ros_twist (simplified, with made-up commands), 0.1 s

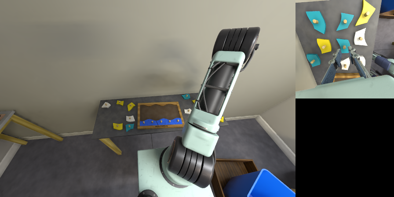R 401 -361 72, 0 0 -100, -98 -20 0, 28. Base. Camera -5 127 741, 62 -6 -78, -10 -99 0

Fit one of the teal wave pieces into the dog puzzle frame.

twist: {linear: {x: 0.000, y: 0.000, z: -0.025}, angular: {x: 0.00, y: 0.00, z: 0.00}}
gripper: {position: 0.028}
cmd_vel: {linear: {x: 0.000, y: 0.000}, angular: {z: 0.00}}
